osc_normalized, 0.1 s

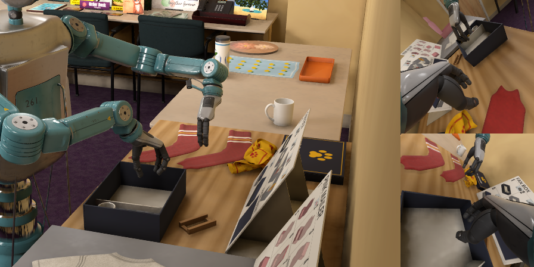R 471 37 111, 0 0 -100, 54 84 0, 37, tips 15 21 125, 21 73 125, 4 73 126. L 514 323 110, 0 0 -100, -28 96 0, 37, tips 15 -21 124, 21 -72 126, 4 -73 125. Base. Camera 1231 -1335 865, -37 85 -38, 91 41 2

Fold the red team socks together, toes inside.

[0.000, 0.000, 0.000, 0.000, 0.000, 0.000, 0.23, 0.000, 0.000, 0.000, 0.000, 0.000, 0.000, 0.000, 0.000, 0.000, 0.000, 0.000, 0.000, 0.000, 0.000, 0.000, 0.22, 0.000, 0.000, 0.000, 0.000, 0.000, 0.000, 0.000, 0.000, 0.000, 0.000, 0.186, 0.000]
